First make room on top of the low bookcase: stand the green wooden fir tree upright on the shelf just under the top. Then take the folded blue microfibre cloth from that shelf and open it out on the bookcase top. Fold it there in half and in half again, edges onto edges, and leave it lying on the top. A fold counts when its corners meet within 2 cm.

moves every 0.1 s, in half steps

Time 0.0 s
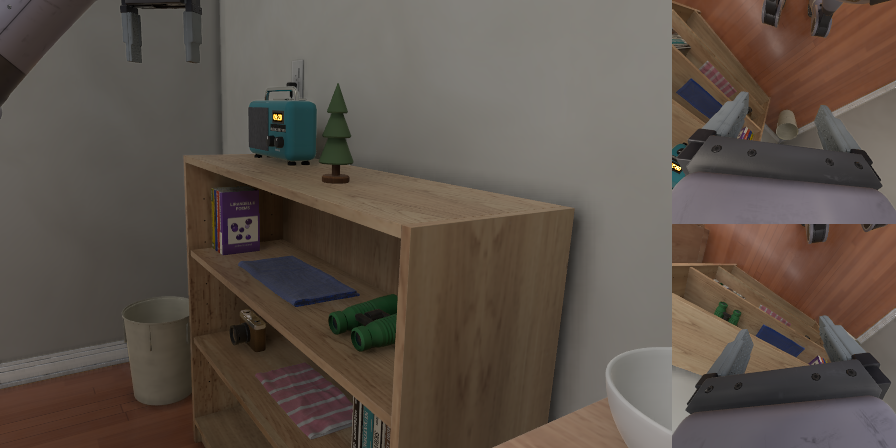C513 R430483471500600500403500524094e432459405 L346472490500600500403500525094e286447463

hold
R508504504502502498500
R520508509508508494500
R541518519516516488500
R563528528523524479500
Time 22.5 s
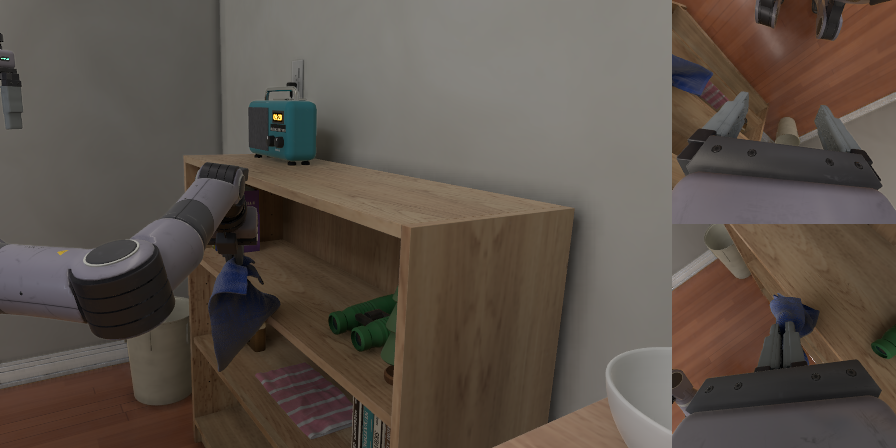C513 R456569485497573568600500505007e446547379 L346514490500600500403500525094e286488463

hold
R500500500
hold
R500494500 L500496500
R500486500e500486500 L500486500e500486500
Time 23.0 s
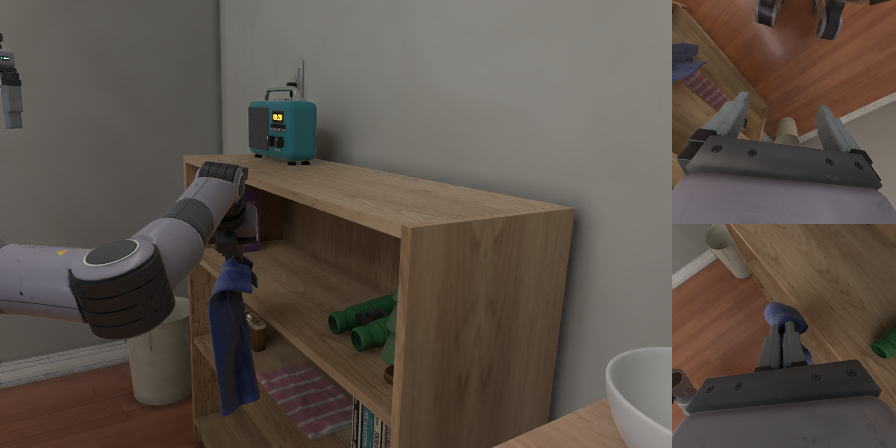C513 R456569485497573568600500505007e446547379 L346513490500600500403500525094e286488463

R500474500e500472500 L500474500e498470500
R500464500e500460500 L500462500e498458500
R500454500e500456500 L500454500e502458500
R500446500e500456502 L500446500e506460500
R500446500e502456502 L500448500e506460502
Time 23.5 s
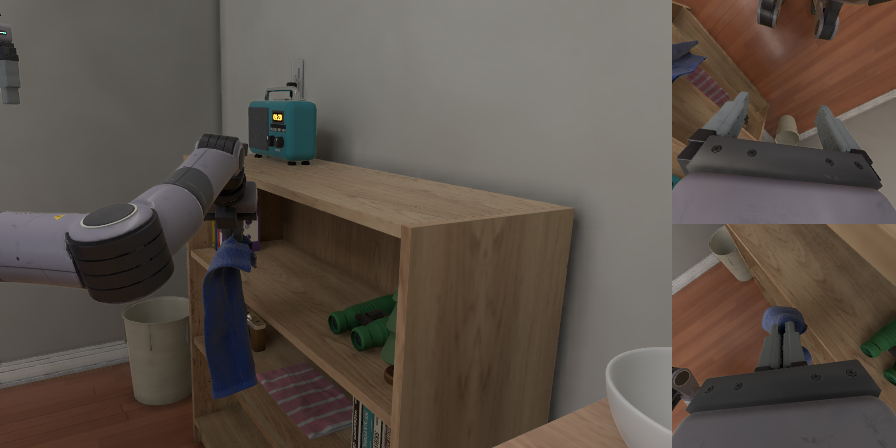C513 R456557485497573568600500505007e447537379 L346501490500600500403500525094e287479463

R500454500e500456502 L500454500e502458500
R500458500e500458500 L500458500e500458500
R500458500e500458500 L500458500e500458500
R500458500e500458500 L500460500e498456500
R500458500e500456500 L500458500e500456500
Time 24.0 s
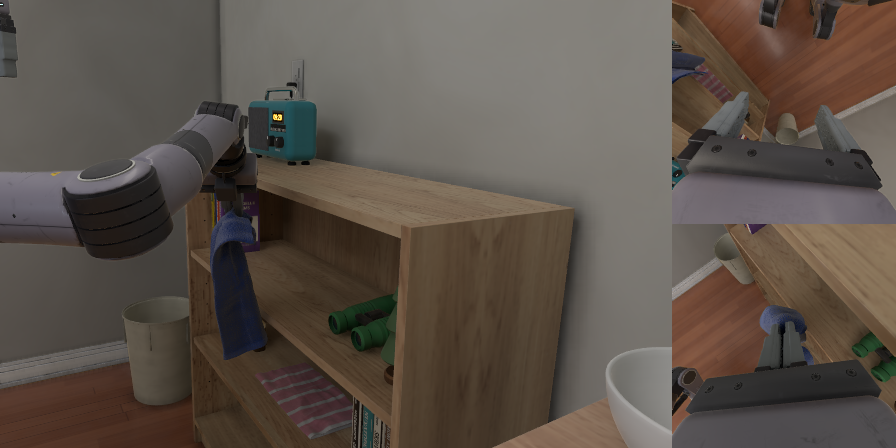C513 R456546485497573568600500505007e447526379 L346490490499600500403499525094e287468463

R500456500e500456500 L500456500e500456500
R500454500e500456500 L500454500e502458500
R500458500e500458500 L500458500e500458500
R498460500e500458500 L500460500e500458500
R498460500e500458500 L500462500e498456500
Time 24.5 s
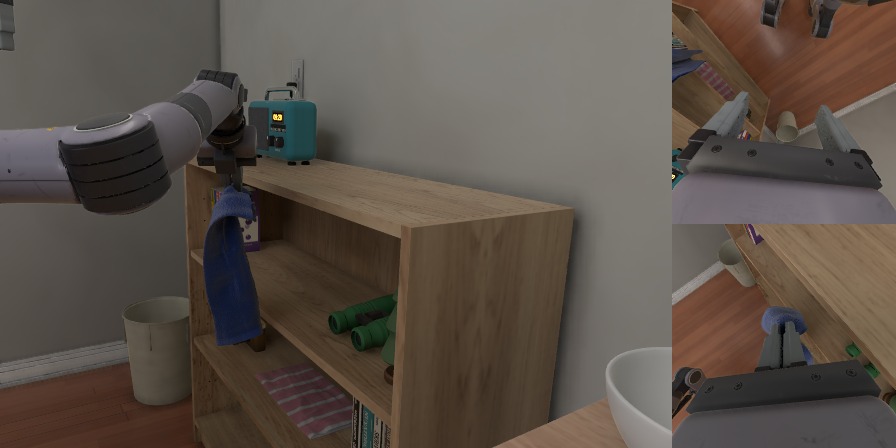C513 R455535485497573568600500505007e447515379 L346479490500600500403500525094e287457463

R500458500e500458500 L500458500e500456500
R500456500e500458500 L500454500e500456500
R500456500e500456500 L500456500e500456500
R500458500e500456500 L500458500e500456500
R500456500e500456500 L500458500e500456500
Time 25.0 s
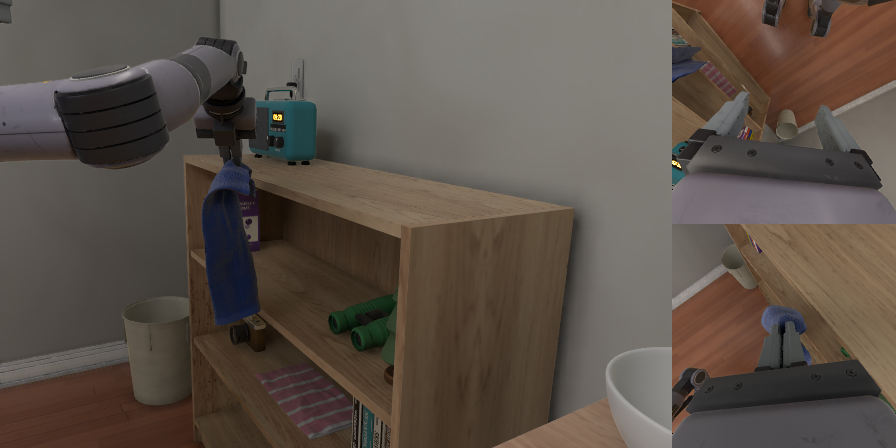C513 R456523485497573568600500505007e447504379 L346468490500600500403500525094e287446463

R500460500e500456498 L500460500e498456500
R500468500e498458496 L500468500e492454500
R500480500e498468496 L500480500e492464500
L500492500e496482500
L500498500
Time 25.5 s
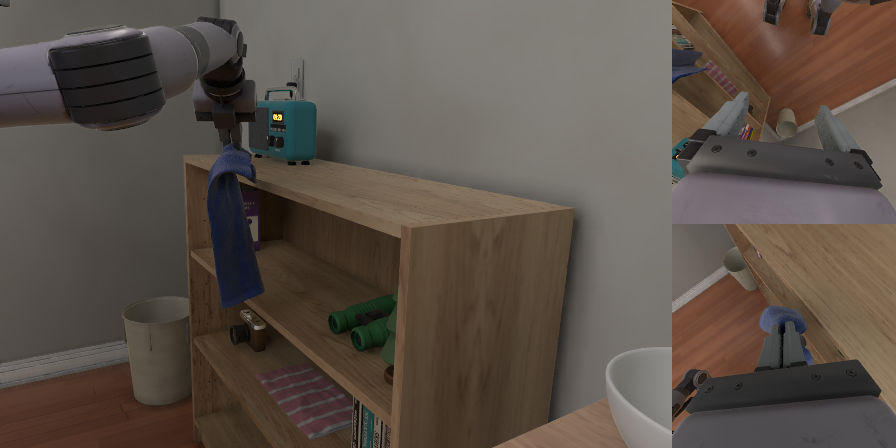C513 R456518485497573568600500505007e446495379 L346462490500600500403500525094e286436463

hold
hold
hold
hold
R508494496502490500500
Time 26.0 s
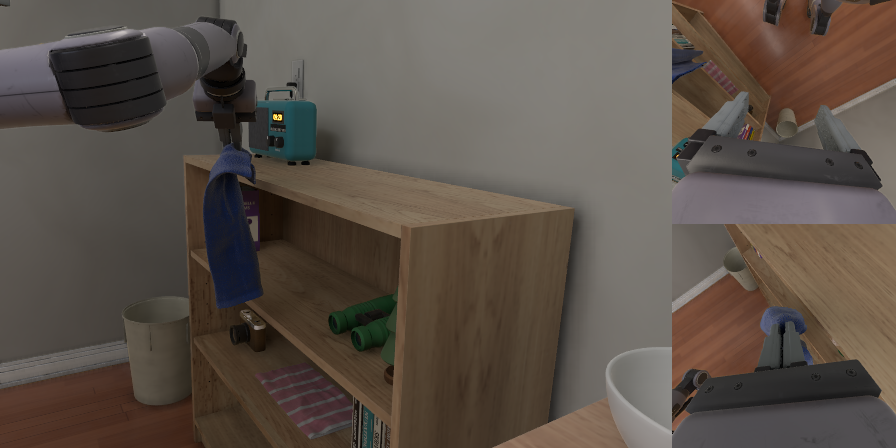C513 R456518485497573568600500505007e446495379 L346462490500600500403500525094e286437463

R520488491502480498500
R538478483500466494500
R547472481502456492500
R562470488504452488500
R572474500507456482500
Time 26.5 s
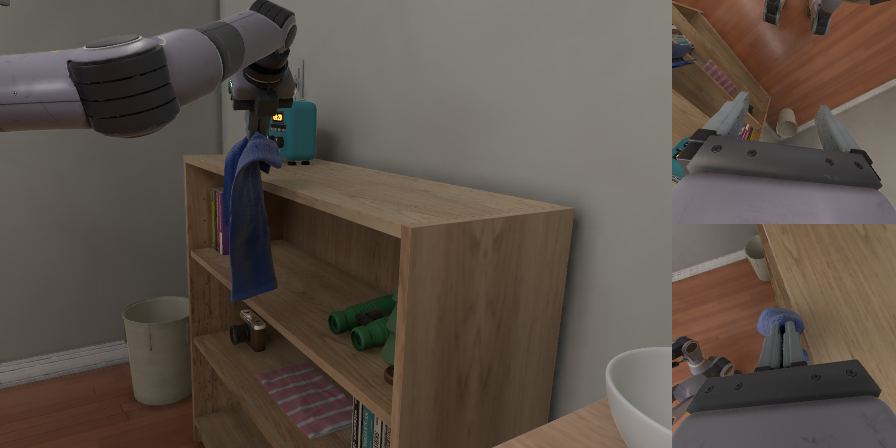C513 R468511481479572566592492538007e448497384 L346462490500600500403500525094e286437463

R581482524511468474500
R589488541515480466500
R596492557519490461500
R598496563521496459500
R598498567521502459500
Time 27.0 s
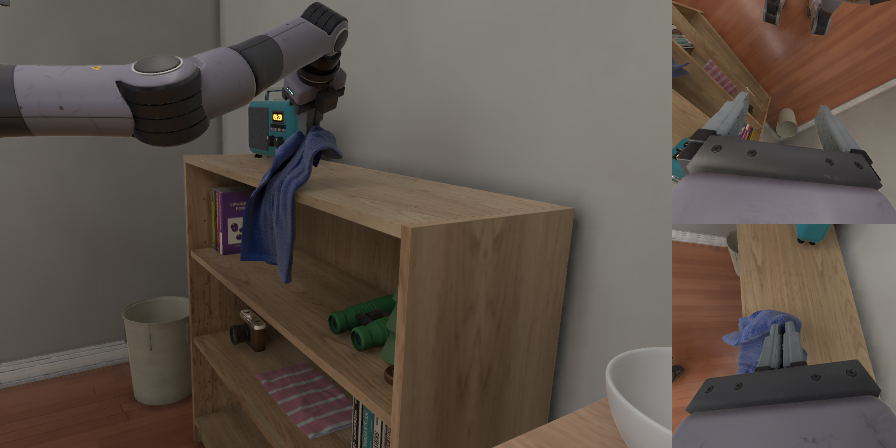C513 R491509494490567574579460546007e452500401 L346462490500600500403500525094e286437463

R596498569523504459500
R588498573523506461500
R576500574521508465500
R558502578519510469500
R544504579519512473500
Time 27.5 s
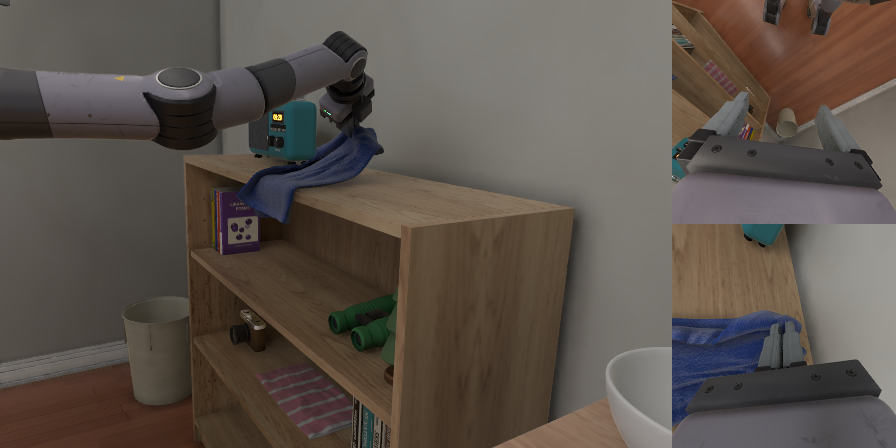C513 R509510513512552585565432533007e452502419 L346462490500600500403500525094e286437463

R534508575519512479500
R530516565520512483500
R528528551520512485500
R527536535518512489500
R524542515508510492500
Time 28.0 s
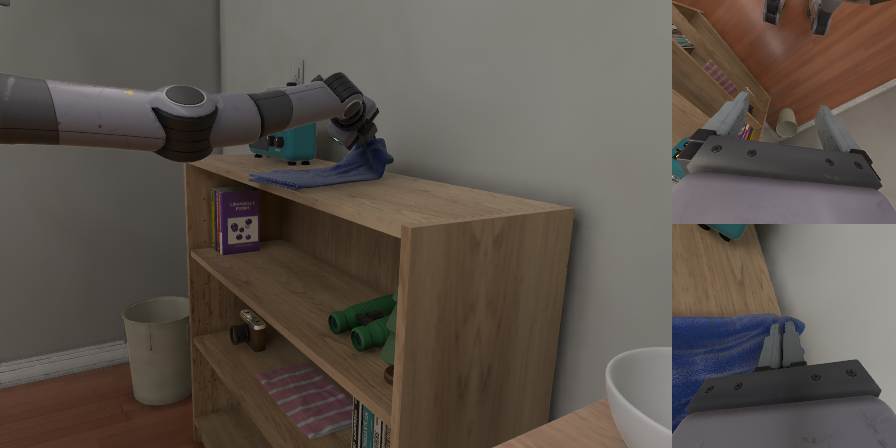C513 R517516526526536590559421515007e449507430 L346462490500600500403500525094e286437463

R520544499498508492500
R518542483486506492500
R517538471478504493500
R515530468476504491500
R513526468476504491500
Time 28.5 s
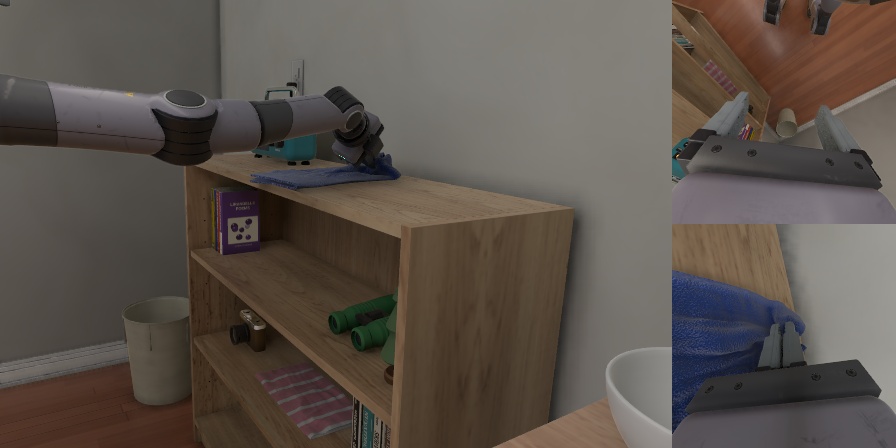C513 R521526521533547582554419525007e449508429 L346462490500600500403500525094e286437463

R507518474482502493500
R505510482488502496517
R504506490494500498500
hold
R500502500
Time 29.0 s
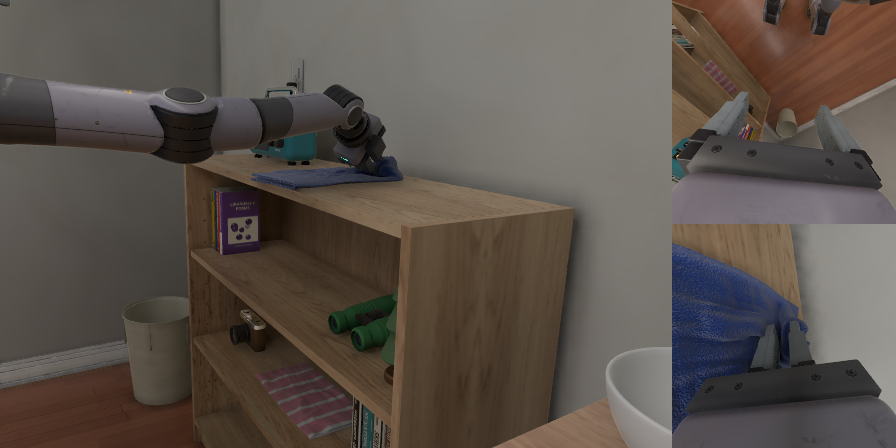C513 R522527517535552578552420530024e450507427 L346462490500600500403500525094e286437463

hold
hold
hold
hold
R498498496
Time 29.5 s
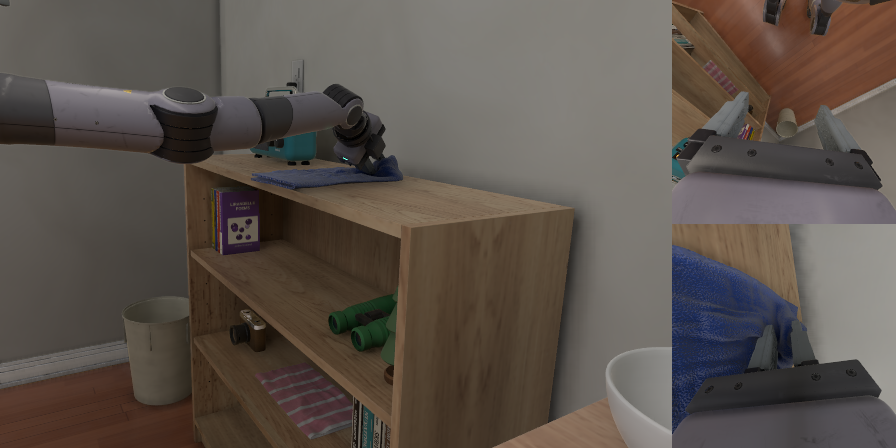C513 R522527517535552578551420530024e450507427 L346462490500600500403500525094e286437463

R494488490
R491468480e509480464
R487454472500502502500e511478456
R475450469500512508500
R461458473500522516500
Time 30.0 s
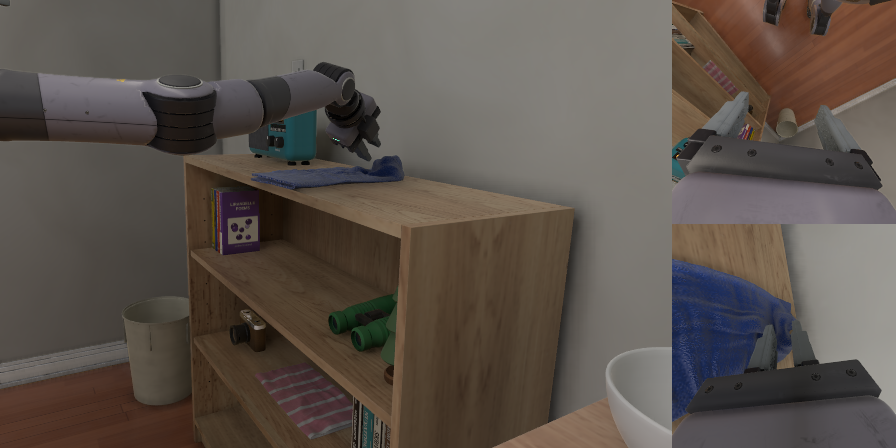C513 R518519511537554576556422528024e452504418 L346462490500600500403500525094e286437463

R449470477501534524500
R441482480503546532500
R433490480503556538500
R425492478503562542500
R419494480503566544500
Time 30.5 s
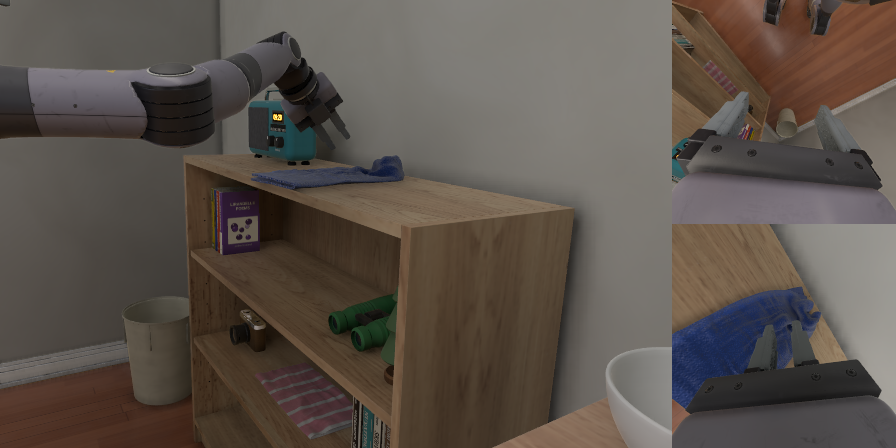C513 R501515505549566557582444495024e452501410 L346462490500600500403500525094e286437463

R419498484503568546504
R426506490503566546500
R432514494503564546506
R436522500503564546500
R440524504503564544509
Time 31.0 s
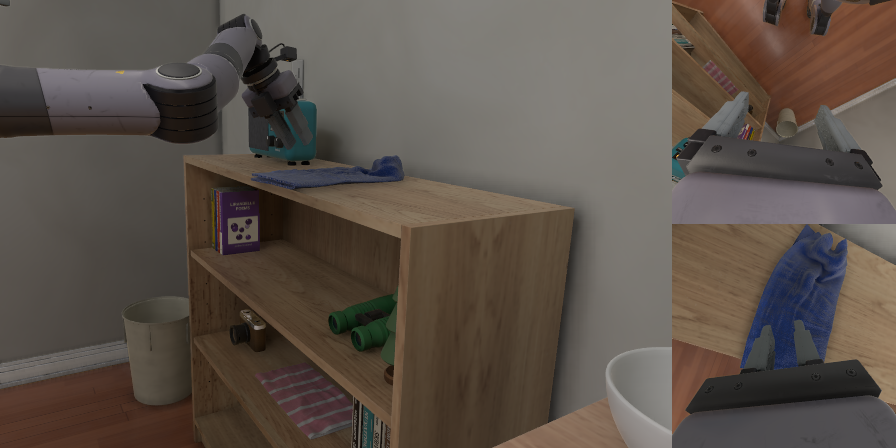C513 R483518503544584531580479444033e451500420 L346462490500600500403500525094e286437463

R442526506503562542500
R444524504503560542500
R452520503501550534500
R466514503501534524500
R480508503500520514500
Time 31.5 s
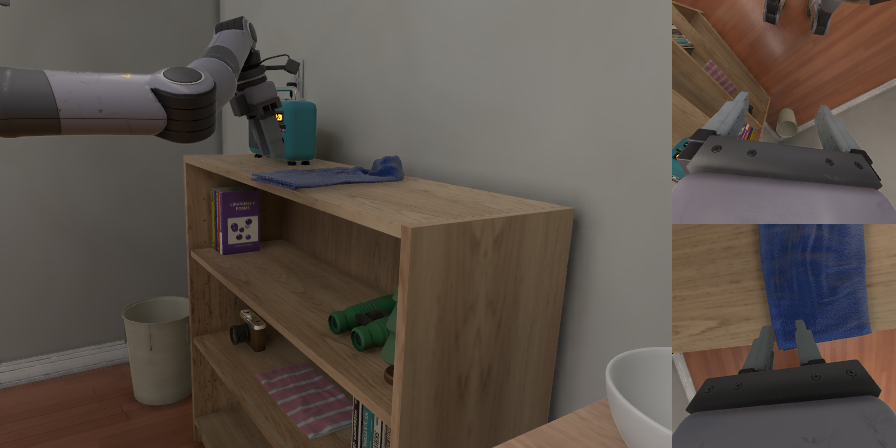C513 R471522504528595516553499415033e449501431 L346462490500600500403500525094e286437463

R492504500
hold
hold
R502502502
R504510508500498500500
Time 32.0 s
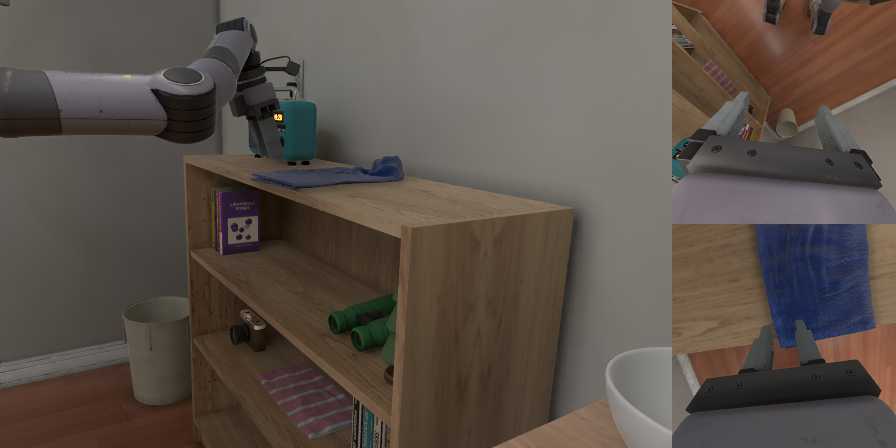C513 R471523505527595516551500414033e449501431 L346462490500600500403500525094e286437463

R504520514
R507532518500496500500
R506536516
R504532510
R500522504
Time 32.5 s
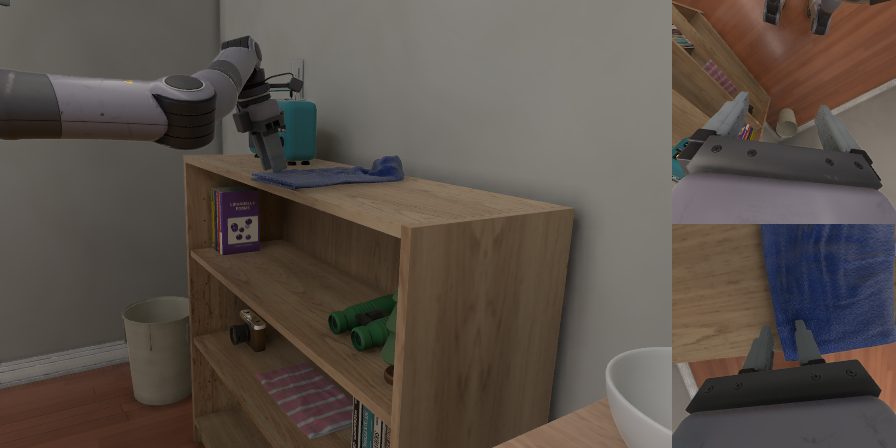C513 R472531508526595516553500415033e448503433 L346462490500600500403500525094e286437463

R500512500
hold
R500500500
hold
hold
